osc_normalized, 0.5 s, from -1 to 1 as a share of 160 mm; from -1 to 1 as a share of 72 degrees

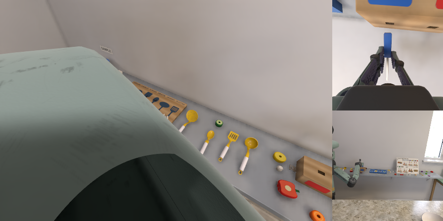R 780 -137 121, 94 23 -25, -27 96 -11, 17. Base. Camera 202 68 551, 40 59 -70, 83 -56 0

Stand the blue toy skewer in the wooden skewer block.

[0.003, 0.009, -0.097, 0.000, 0.000, 0.000, 1.00, 0.000, 0.000, 0.000]
